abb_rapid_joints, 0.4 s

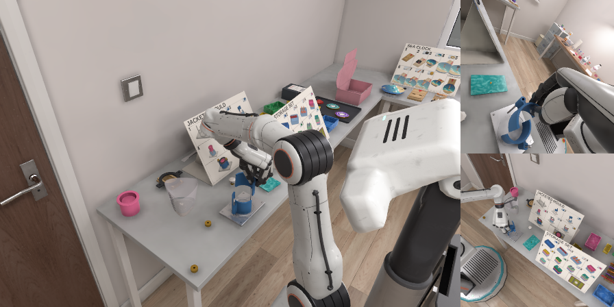R joints 23 14 97 -69 109 90, 443 -312 146, -2 -3 -100, -79 -62 4, 0, tips 22 55 176, 34 73 178, 10 74 177, -14 61 79, -31 59 72. Torso joints 368. Base. Camera -31 475 879, 50 -66 -56, -80 -61 1
MoveAbsJ [23.2,14.2,96.7,-69.1,109.4,90.1], vmax, fine, tool0;
g_MoveTo 0.0;
Set_thumb [22.0,55.1,175.7];
Set_index [33.7,73.5,177.7];
Set_middle [10.1,74.0,177.4];
Set_ring [-14.0,61.1,78.9];
Set_little [-31.3,59.2,71.9];
Set_torso [367.7];
Set_base [0.0,0.0,0.0];

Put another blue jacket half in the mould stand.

MoveAbsJ [22.4,14.7,97.7,-69.1,107.8,92.5], vmax, fine, tool0;
Set_thumb [25.6,87.1,162.0];
Set_index [29.3,57.2,170.7];
Set_middle [7.6,58.4,169.1];
Set_ring [-14.2,61.5,78.6];
Set_little [-30.7,59.2,72.0];
Set_base [0.0,0.1,0.0];
